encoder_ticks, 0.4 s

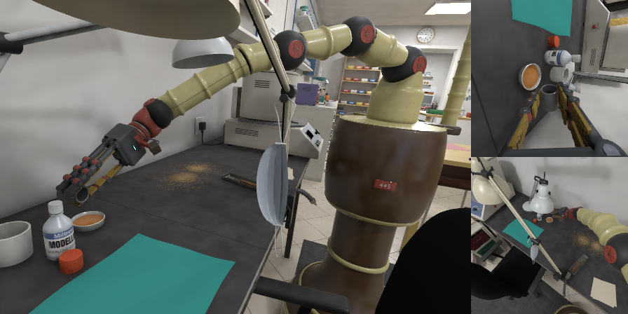R joints 53 73 23 29 79 39 -21, 743 -663 67, 84 -9 -54, 55 4 84, 36. Torso joints 260. Camera 1088 -185 313, -90 -34 -28, -37 93 8
2651,2874,2308,2375,2942,2491,1809,36,260

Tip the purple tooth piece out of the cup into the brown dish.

2635,2892,2284,2351,2827,2480,1726,26,260
